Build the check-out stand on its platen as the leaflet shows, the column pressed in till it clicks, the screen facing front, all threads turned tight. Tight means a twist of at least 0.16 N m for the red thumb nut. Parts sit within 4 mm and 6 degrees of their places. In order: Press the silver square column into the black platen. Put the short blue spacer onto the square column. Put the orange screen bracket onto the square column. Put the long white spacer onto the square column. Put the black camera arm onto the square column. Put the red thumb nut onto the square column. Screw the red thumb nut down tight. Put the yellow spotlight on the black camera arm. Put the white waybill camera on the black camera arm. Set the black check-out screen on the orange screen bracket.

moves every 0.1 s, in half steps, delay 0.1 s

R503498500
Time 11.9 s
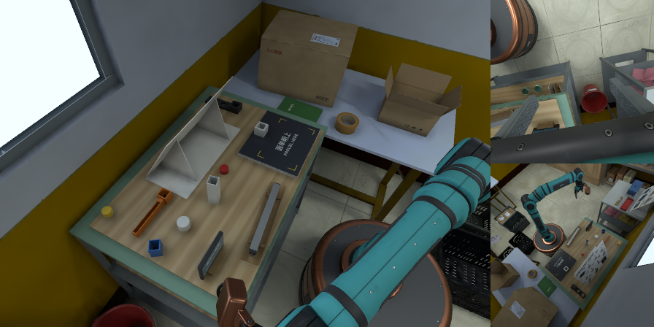C551 R524679264500600500457500410110

B505502500
B516508500
B531516500
B542522500
R499498501 B547523500
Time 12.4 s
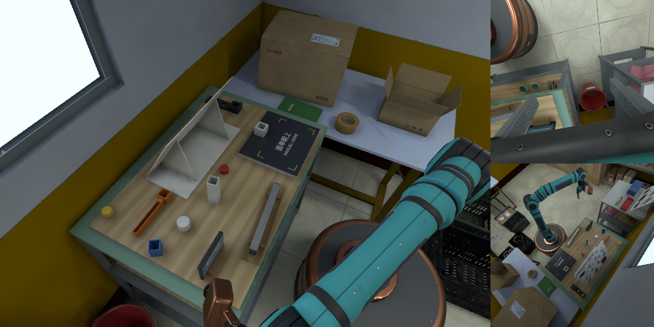C551 R513679263500600500457500410110

B543521500
B533517500
B518510500
hold
hold
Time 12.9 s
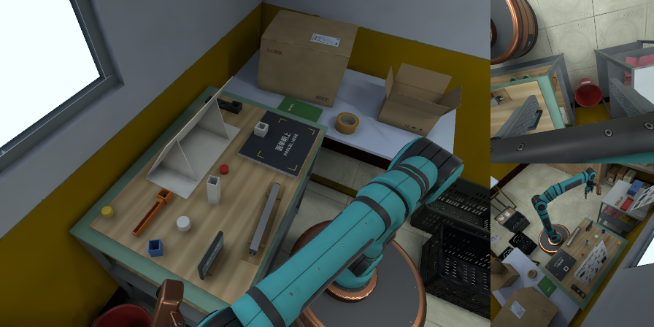C551 R497679263500600500457500410110

hold
hold
hold
hold
R500496506500506503460
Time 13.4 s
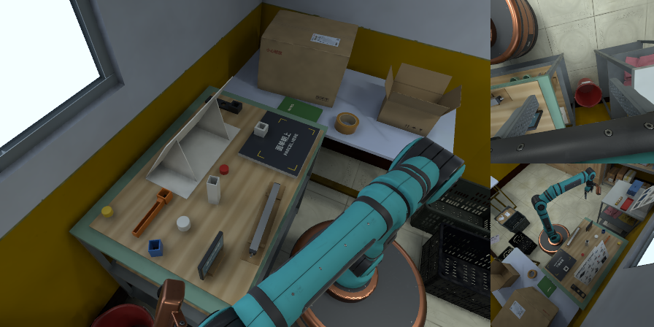C551 R497679263500600500457500410110

R497496511502514504460
R498500528504526507463
R503506547506534511500
R510514570509542514500
R518522589512544514500
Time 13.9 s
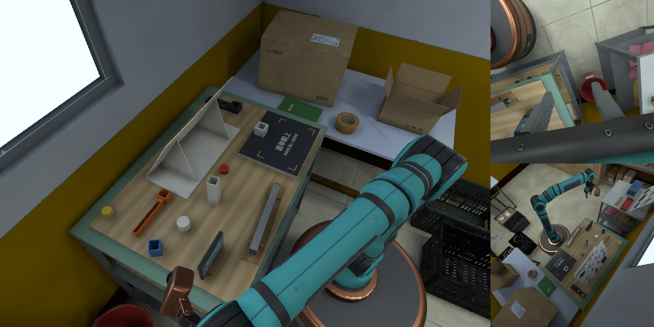C551 R497680267496600502445500416059

R524530605512546514500
R530536617513546512500
R536540625512546511500
R540542629514546511500
R537544632516546509500
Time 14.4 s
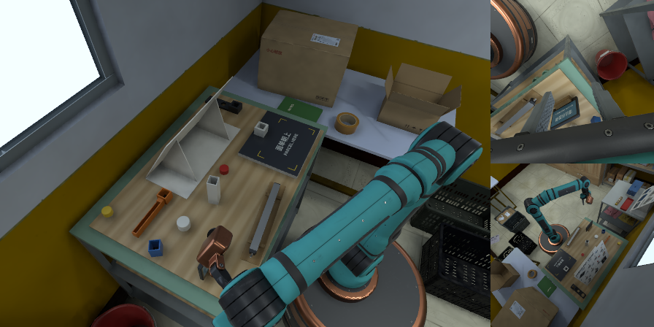C551 R502687289490599512422500438059

R537544632517546508500
R536542631517546508500
R536542631517546508500
R536542631519546507500
R535542629520546505500
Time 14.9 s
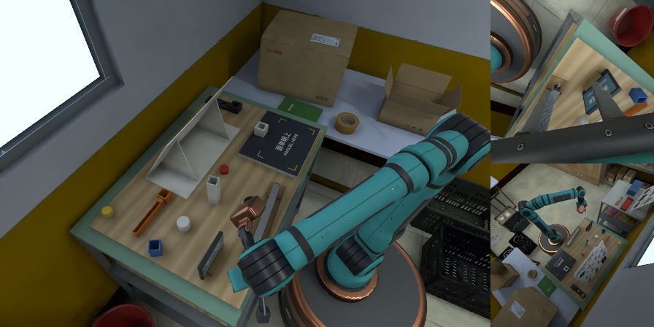C551 R509697317491596527405500469059

R532542626520546502500
R530542625520546502500
R529544621521546501500
R529546618521544501500
R527550611523544499500
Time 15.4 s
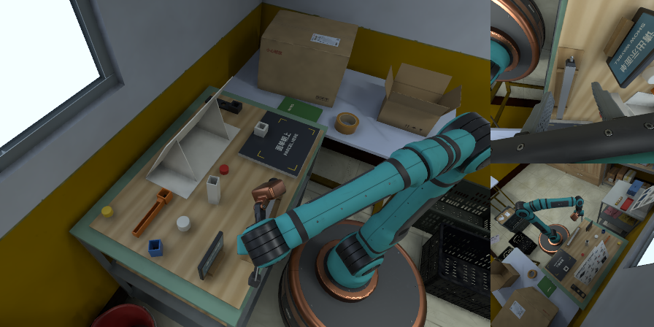C551 R514705340499592540400500497059

R525554601523544497500
R522560590521544495500
R518564577521542495500
R516562562515532495500
R514552546511522497500
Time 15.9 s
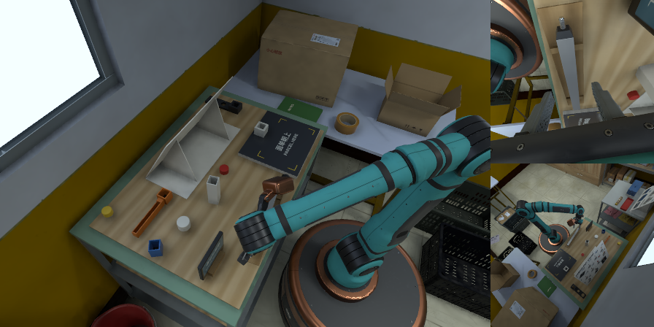C551 R519717359514585550404500527059

R511534529
hold
hold
hold
hold
hold
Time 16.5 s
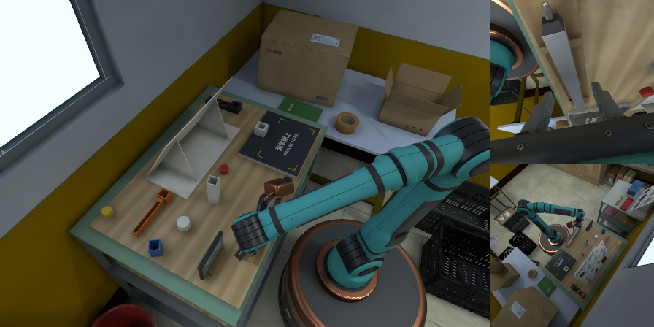C551 R520723363519583552406500534059

hold
R503496500
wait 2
R507512507501500499500
R510530515
R513550527
R514558532501500501500
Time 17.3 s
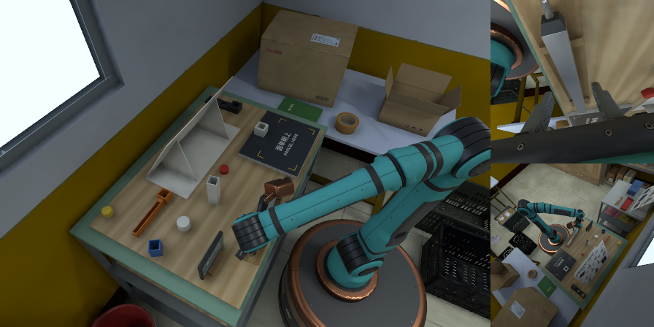C551 R521725365519583552406501534059

R515554531
R511544524
R507526515
R504512507
hold
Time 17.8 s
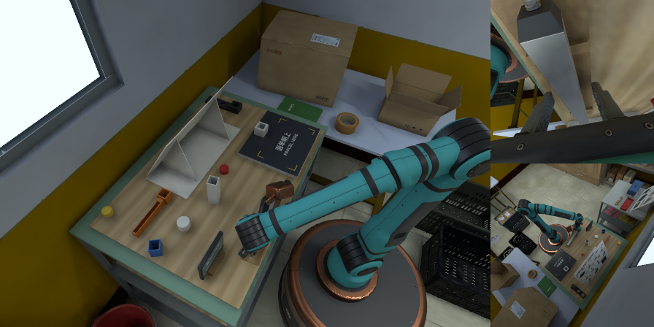C551 R523735370519583553406500534059

hold
hold
R501498501500500500460
R501498501500500500460
R501498501500500500460
R501498499500500500469
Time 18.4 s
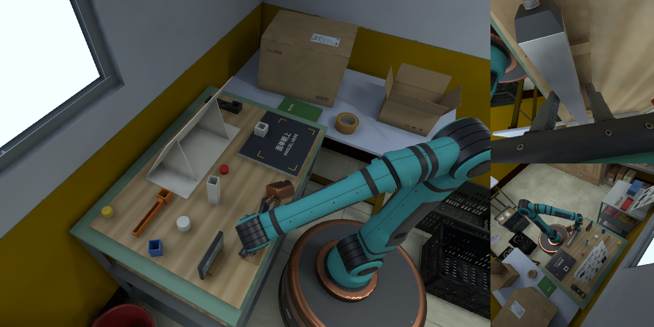C551 R523735370519583553406500534025

hold
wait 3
R501476501499502501500
R501454501496504502500
R503428503490512505500
R504414504482518508500
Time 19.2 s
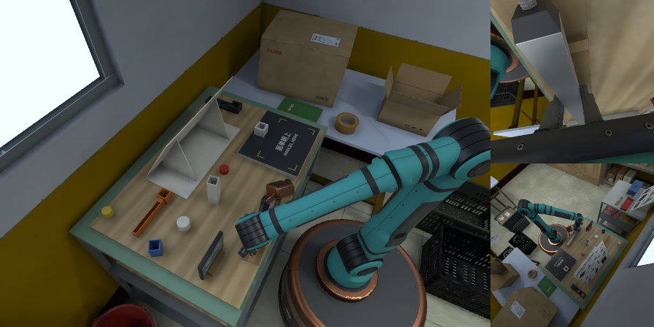C551 R523732370519584551406500535025

R504412507475526512500
R503414514471532514500
R504418528471534516500
R501422542469536518500
R500424561472538521500
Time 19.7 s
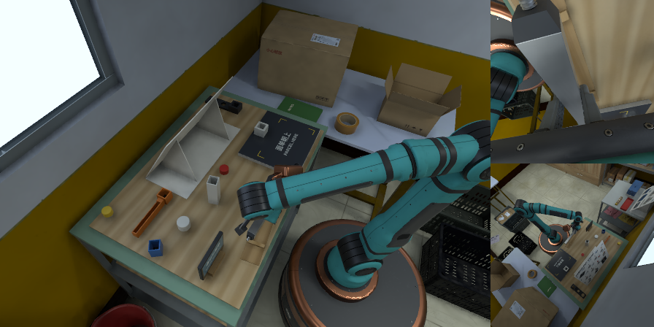C551 R523715372520593532415500552025

R499426576474538522500
R498428589475538523500
R498426598477538525500
R499428606479538525500
R497428610479538525500
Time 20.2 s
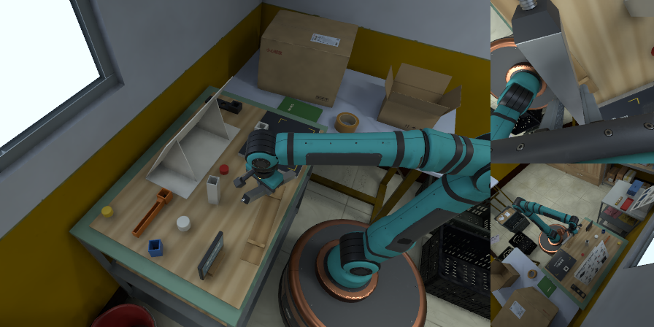C551 R522701388510599508432501573025

R496430615481538526500
R496432618482540527500
R496434618485540530500
R496436618487540529500
R497438616488540530500
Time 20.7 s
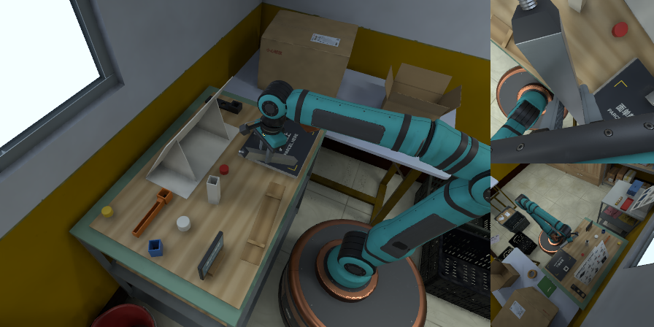C551 R522689409493600495451501587025

R499440617491540530500
R499442617492540531500
R500446616494540533500
R500448616494540533500
R500450616495540534500
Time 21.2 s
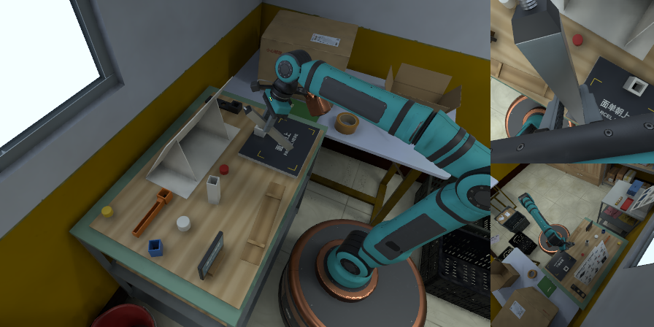C551 R521676435468594493479500598025

R502452615498540534500
R502456612501538534500
R502462609501538534500
R501468606504538534500
R503476602504540534500
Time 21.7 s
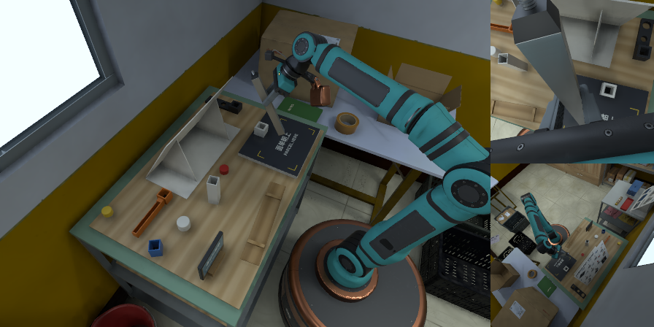C551 R521668455448585501503500600025

R503486596507540534500
R502502585508538535500
R501520572511536535500
R502540557512534534500
R501552542512532531500
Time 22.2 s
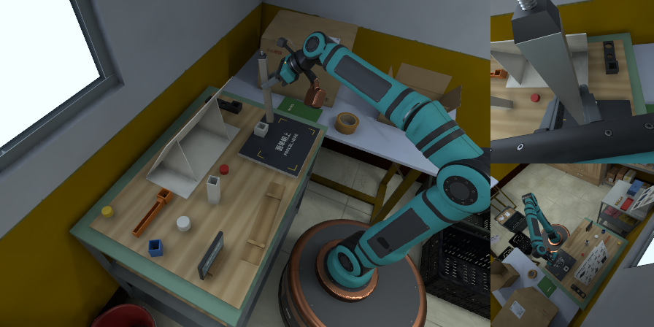C551 R521667475431570520529501596025

R502558530511526524500
R500556517507518515500
R502540507
hold
hold
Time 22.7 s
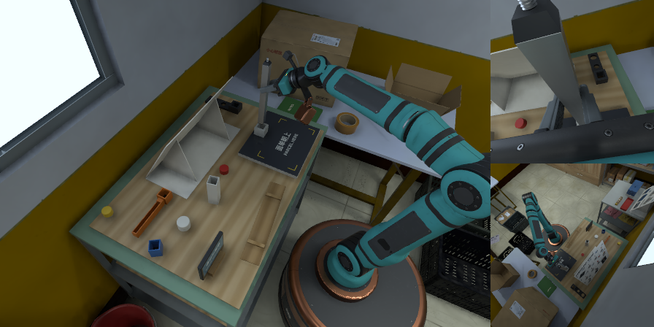C551 R521678482426556536544500590025

hold
hold
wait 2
R501498496501500501500
hold
R501496496
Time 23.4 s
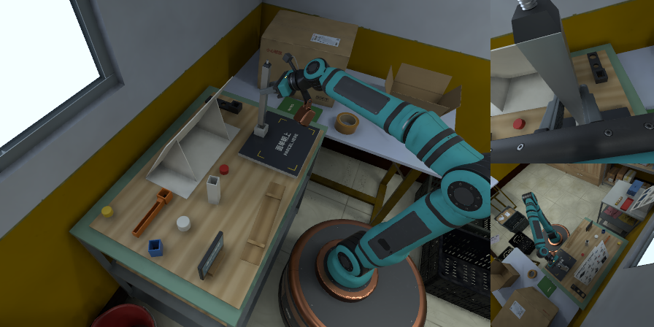C551 R521678481426556537544500590025

hold
hold
R503506494
R507514493499500501500
R508526491
R506532494
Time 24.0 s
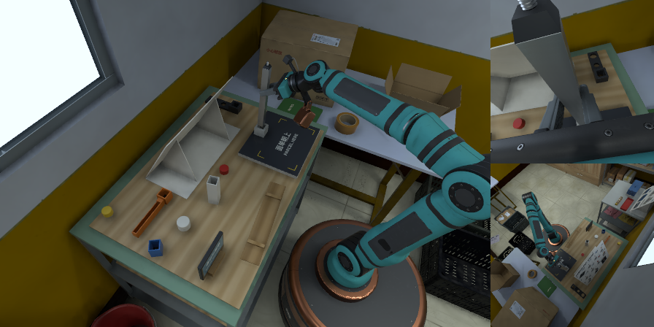C551 R521680480426556536544501590025

R503540497
R501546499
R500544497
R501538496
R501530496
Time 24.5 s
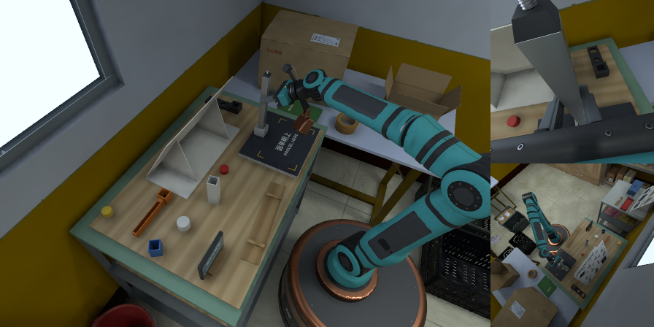C551 R522689480426556537544500590025

R503522497
R503514497
hold
R499514499
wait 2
R500502497
R501494499
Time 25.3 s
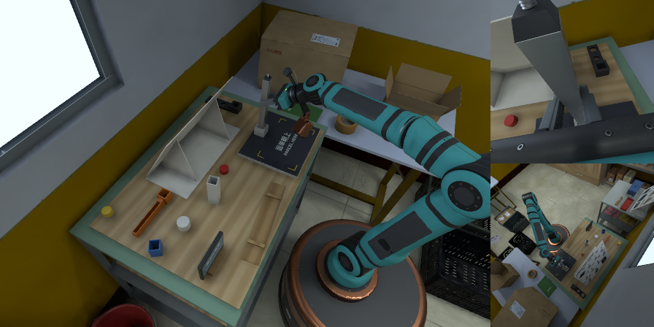C551 R522691480425555537544500590025

R501492499
hold
hold
hold
R503492497499500499526
hold
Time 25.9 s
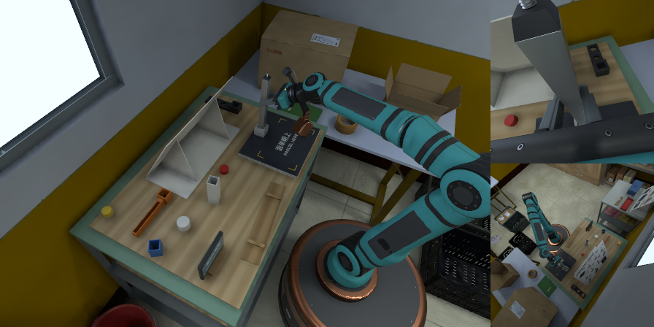C551 R522691480426556537544500590025

hold
hold
hold
hold
R515486490
R531474482
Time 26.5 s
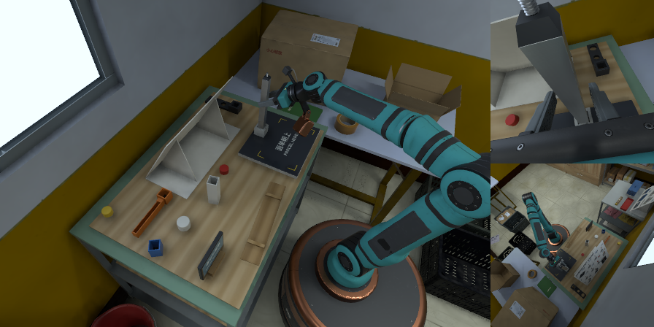C551 R522690480426556536544501590051

R546458466500498500500
R548446452500496500500
R535436434499490499500
R515430415497484497500
R482430403496474493500
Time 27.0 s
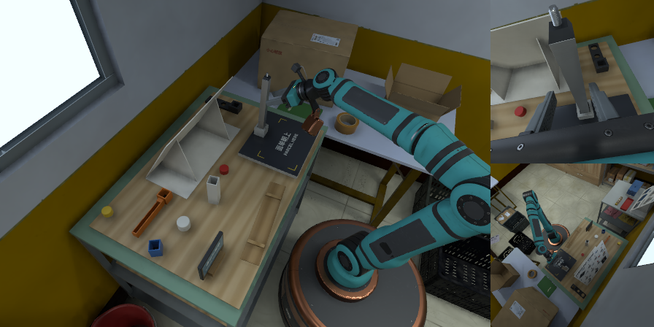C551 R529682474425557535543501590051

R452438397493468490500
R420456407493462485500
R397472422491458480500
R382488444491454478500
R377492461491454475500
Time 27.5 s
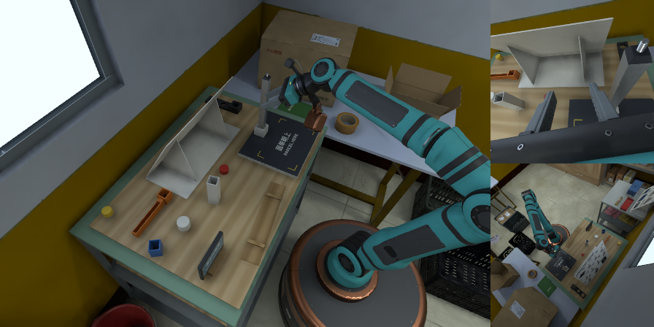C551 R517671454425565514521502598051

R378488475491454475500
R378478486492454473500
R380466499495456473500
R380460510495456473500
R379466523498460473500
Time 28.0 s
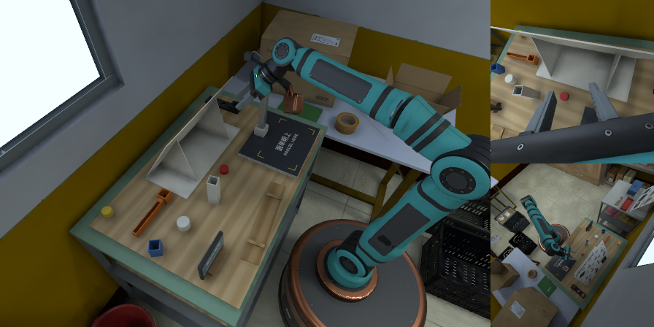C551 R495668450437577491493506600051

R379476534499464475500
R379492543499470477500
R387502544499476480500
R405506537500482483500
R428506523501486487500
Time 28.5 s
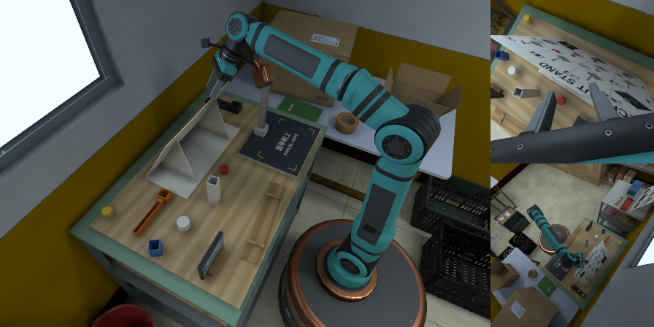C551 R472664457455587478471510595051

R456500511
hold
hold
hold
hold
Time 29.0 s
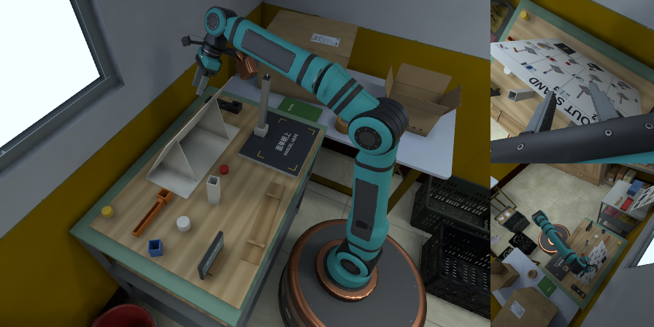C551 R462665460462589475466511593051

R498496476503496494519
R496494452507492487500
R493492414511484477500
R494490384515478473500
R498492363518472470500
R505494353519470468500
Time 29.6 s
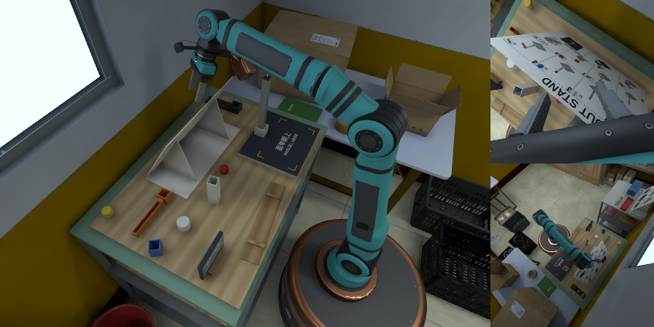C551 R461664447475594478459510591070

R510498350520468470500
R514502351520466470500
R517508351520464473500
R517514354522462474500
R510522355521460478500
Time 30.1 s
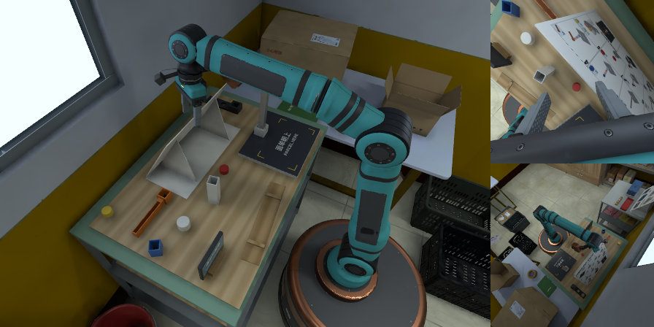C551 R462665421497599488444508582070

R503528357521458481500
R495536360521456484500
R486544363521454487500
R478550366519452488500
R471554371520452491500
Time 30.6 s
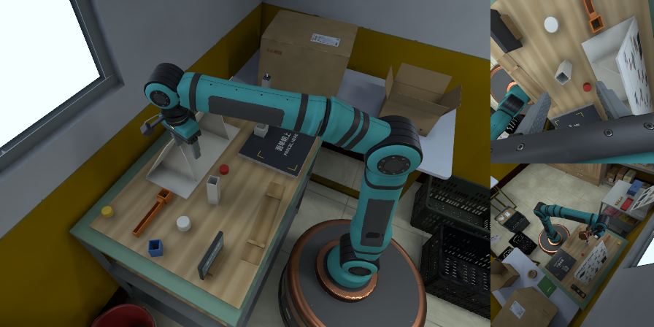C551 R462672390512599507421506561070

R465560374518452492500
R461562375518452495500
R459566378518452495500
R457570382520452497500
R455576388521452498500
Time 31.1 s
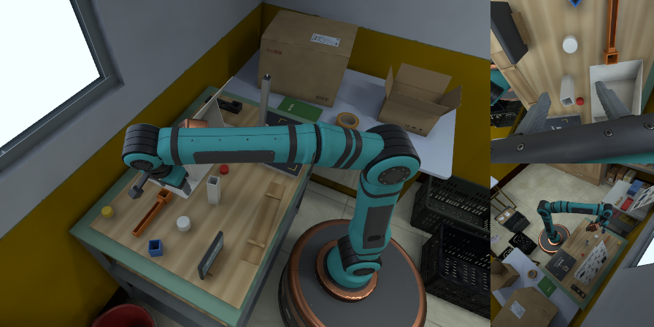C551 R454685365512596524405504532070

R452580394523454499500
R451590404527456501500
R448598412528456502500
R449606426531460505500
R450608442531464505500
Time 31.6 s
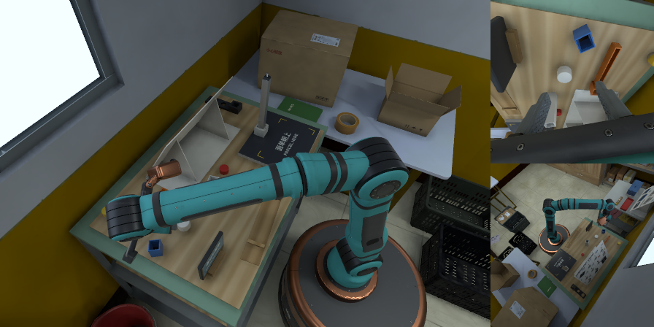C551 R444703345502590544400502502070

R459594464526472505500
R471574484517480505500
R486542498
R496520502
hold
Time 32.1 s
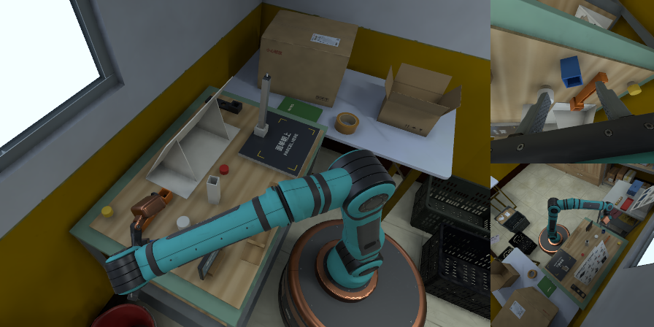C551 R437719339492582556401500486070

R503498500500500500500
hold
hold
hold
hold
hold
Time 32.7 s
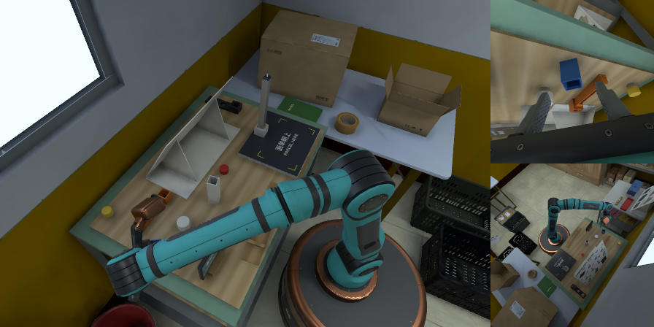C551 R437719339492582556401500486070

R502496504
R503496506
hold
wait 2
R502510507
R500522514
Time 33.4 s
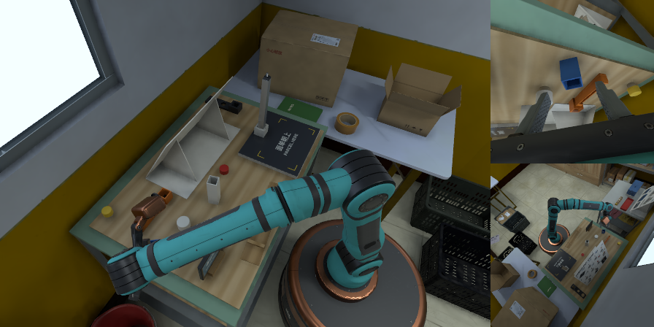C551 R437719339492582556401500486070

R498540526
R498552531
R498556534
R498556534
R498544528
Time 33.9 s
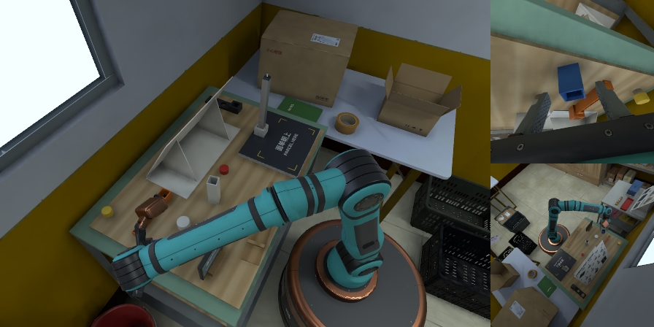C551 R436728344492582556401500486070

R499534521
R500518511
hold
hold
hold
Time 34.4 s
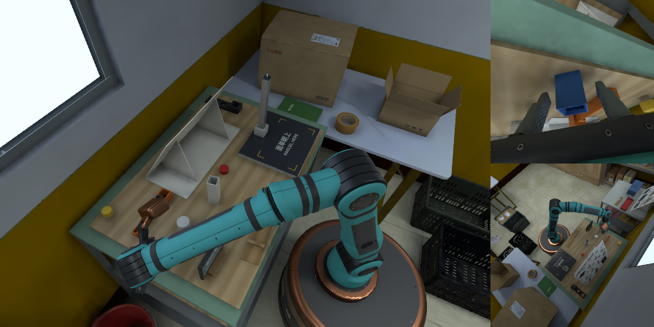C551 R436734347492582556401500486070

R501498501500500500460
R501498501500500500460
R501498501499500501460
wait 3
R503496500501500501460
R503496500501500501460
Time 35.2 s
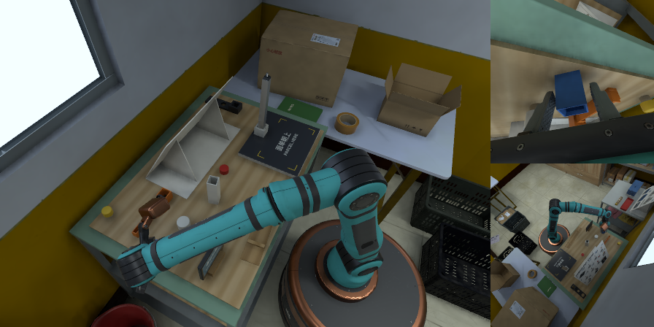C551 R435734348492583556401500486036

R503496500500500500490
R501498501500500500490
R501498501500500500490
hold
hold
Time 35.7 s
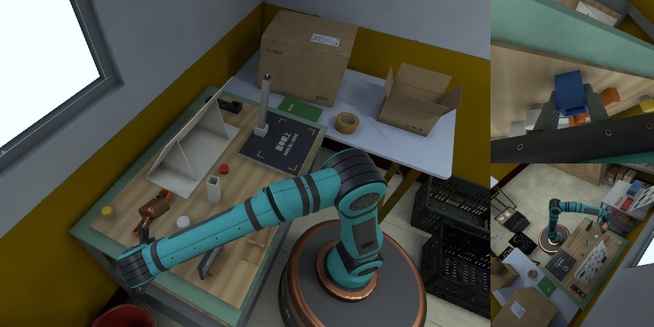C551 R435734348492582556401500486036

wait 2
R504476504
R510456510500498500500
R520428525503496500500
R532414542504492501500
R548406562507488501500
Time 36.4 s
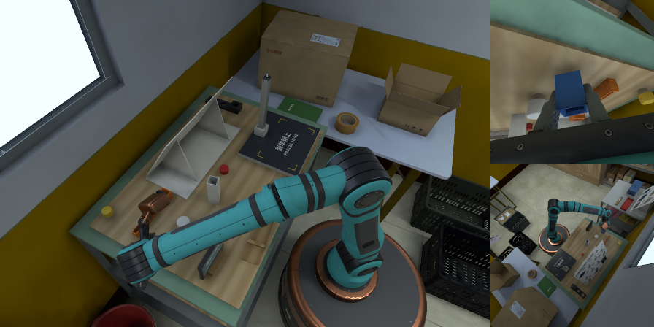C551 R438726350491582557401500484036

R560404579507482501500
R568408592507478501500
R571412597506476503500
R572418601504474501500
R572420601504472501500
